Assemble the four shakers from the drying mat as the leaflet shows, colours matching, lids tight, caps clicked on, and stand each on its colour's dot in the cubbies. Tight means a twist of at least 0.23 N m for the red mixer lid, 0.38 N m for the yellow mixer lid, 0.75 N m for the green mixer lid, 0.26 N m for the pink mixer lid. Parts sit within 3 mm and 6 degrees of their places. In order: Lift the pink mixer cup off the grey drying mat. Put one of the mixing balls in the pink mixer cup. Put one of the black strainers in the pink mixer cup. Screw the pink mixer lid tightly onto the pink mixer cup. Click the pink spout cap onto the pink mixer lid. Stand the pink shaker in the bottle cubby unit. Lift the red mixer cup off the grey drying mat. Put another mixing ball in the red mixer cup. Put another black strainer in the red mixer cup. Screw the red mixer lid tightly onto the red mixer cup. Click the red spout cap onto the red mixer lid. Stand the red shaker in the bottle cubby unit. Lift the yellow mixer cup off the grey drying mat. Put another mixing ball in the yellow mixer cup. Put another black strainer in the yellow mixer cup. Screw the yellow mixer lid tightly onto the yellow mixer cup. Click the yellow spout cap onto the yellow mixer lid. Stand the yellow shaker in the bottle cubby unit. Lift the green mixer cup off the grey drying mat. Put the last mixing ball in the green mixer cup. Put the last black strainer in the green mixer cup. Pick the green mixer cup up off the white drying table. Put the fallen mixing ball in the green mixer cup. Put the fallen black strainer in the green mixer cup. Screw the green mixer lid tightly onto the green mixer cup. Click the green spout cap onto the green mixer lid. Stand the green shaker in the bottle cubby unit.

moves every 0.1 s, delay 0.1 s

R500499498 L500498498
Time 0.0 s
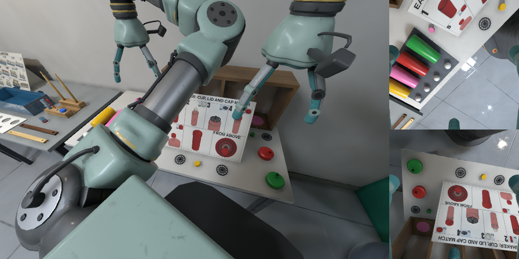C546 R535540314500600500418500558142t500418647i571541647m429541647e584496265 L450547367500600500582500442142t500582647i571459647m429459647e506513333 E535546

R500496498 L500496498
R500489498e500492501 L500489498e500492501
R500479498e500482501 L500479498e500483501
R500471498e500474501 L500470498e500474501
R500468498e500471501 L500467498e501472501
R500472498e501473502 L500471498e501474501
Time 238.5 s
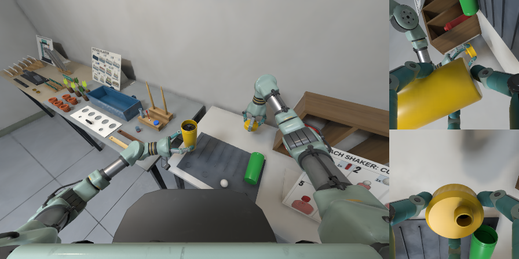C548 R570626381508600494558491419065t500461646i535521646m465521646e582580318 L490622342599500516500600500056t500532646i533481646m466481646e391617276 E500548

R441456488495471500500e488454519
R442455482495471501500e489456515
R444455477495470502500e490457512 L506499498500501500500
R445456471496470503500e491460510 L516500496500503500500
R448456466496469504500e493463507 L527502494500504500500
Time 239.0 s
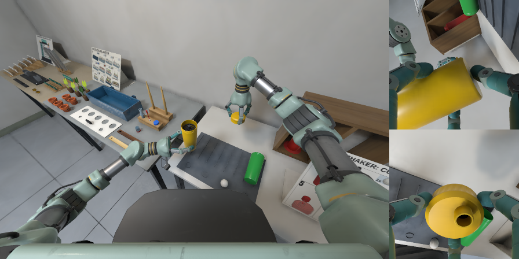C548 R549610377512599492583486446065t500461646i535521646m465521646e579566322 L490622342599500516500600500056t500532646i533481646m466481646e391617276 E500548

R451457461497469505500e496463505 L535503493500506501500
R454458457498467505500e496464504 L536504493500506501500
R455459454498467506500i464481483 L532502494500505501500
R455459453499466506500 L524502494500504501500
R454459453500466507500 L514500496
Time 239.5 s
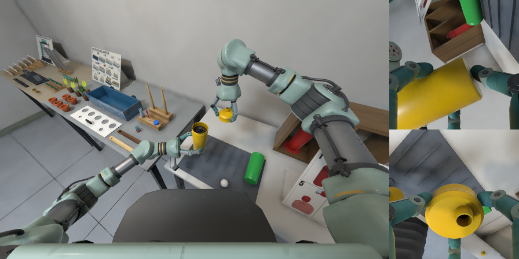C548 R530594362510599494599489487065t500461646i535521646m465521646e578551324 L502624340600500508500600500056t500532646i533481646m466481646e398619281 E500548

R454460453501465507500
R454462454501465507500
R458470458501468506500
R466484466501474505500
R477496476501482503500
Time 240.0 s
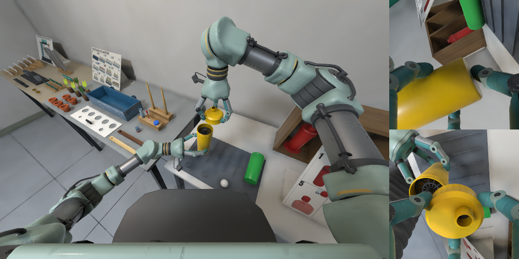C548 R512580345503600498594498533065t500461646i535521646m465521646e573542326 L505624339600501507499600500056t500532646i533481646m466481646e400619282 E500548

R488502486501490502500
hold
R500499497500499501500
hold
R501498499
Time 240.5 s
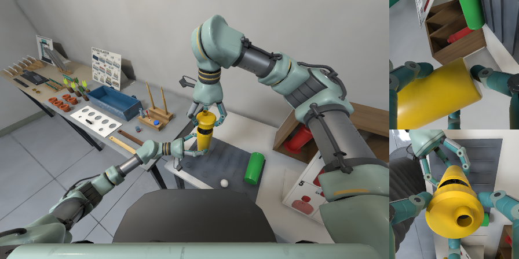C548 R505579339500600500588500548065t500461646i535521646m465521646e570544326 L505624339600501507499600500056t500532646i533481646m466481646e400619282 E500548

R501500499
R501508499502500502500
R502517498504500504500
R504522497505500506500
R505522496505500506500
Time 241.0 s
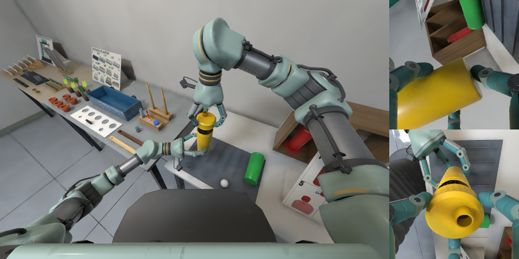C548 R506581339499600501588501548065t500461646i535521646m465521646e571546327 L505624339600501507499600500056t500532646i533481646m466481646e400619282 E500548

R504517497503500505500
R502512498
R497507501e496516500
R493504502
R492503503498500497500
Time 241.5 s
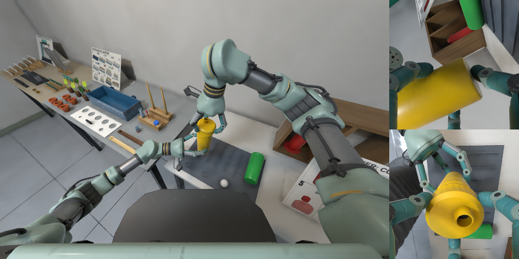C548 R506588339493600505588504548065t500461646i535521646m465521646e573557326 L505624339600501507499600500056t500532646i533481646m466481646e400619282 E500548

R495503502497500494500
R498504500496500492500t500527490m537479482
R501505499496500493500 Li467508487
R502505498
R503504498
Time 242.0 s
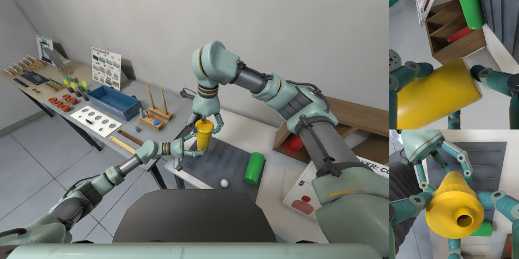C548 R505590340500600501588499548065t500461646i535521646m465521646e569555327 L505624339600500507500600500056t500532646i533481646m466481646e400619282 E500548

R502503498500500499500
R502501498
hold
hold
R501499499500514500500 L500497499500498500500
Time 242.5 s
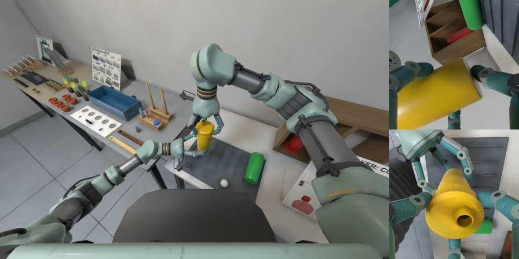C548 R505591339502600500588498548065t500461646i535521646m465521646e569555327 L505625339600501507499600500056t500532646i533481646m466481646e400619282 E500548

R501499499501528500500 L500497498500496500500
R501500499501548500500 L501498498500493500500
R501500498501560500500e506482499 L501498497500491500500e499503495
R501500498501569500500 L501498497501490500500
R500500499502572500500 L501498498501489500500
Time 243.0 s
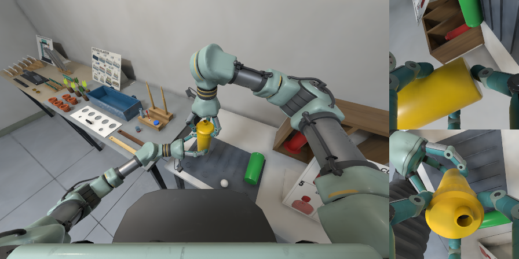C548 R505591339502600500600498510065t500461646i535521646m465522646e571550327 L505624339599501512499600499056t500532646i533481646m467481646e399620280 E500548

R500500499502573500500 L500498498500489500500t500493498
R500500499502573500500 L500498498500489500500
R501500499502574501500 L501498497500489500500
R501500499502574501500t500527491i463482483e502475496 L501498497500489500500
R501500499502574501500 L501498497500489500500
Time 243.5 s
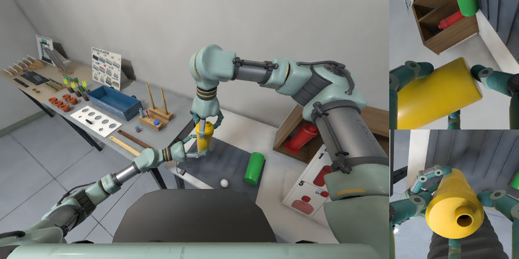C548 R505592339502600500563499422065t500461646i535521646m465522646e572539325 L505624339596501526499600499056t500532646i533481646m467481646e397621276 E500548

R501499499501573500500 L501498497500489500500
R500500499501573500500 L501498498500489500500
R500500499501573500500 L502498498500490500500
R500500499502574500500 L502497498500490500500
R501499499502574500500 L501497497500490500500
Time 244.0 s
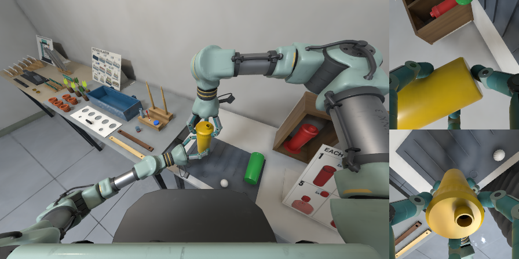C548 R505592340502600500469500405065t500461646i535521646m465521646e572527323 L506624339592501540500600499056t500532646i533481646m466481646e394619276 E500548

R501499499502574500500 L501497497500489500500e492478525
R501500499501574500500 L501498497500489500500
R500500499501573500500 L501498498500489500500e500488517
R500500499502574500500 L501499498500489501500
R500500499502573500500 L501498498501489501500
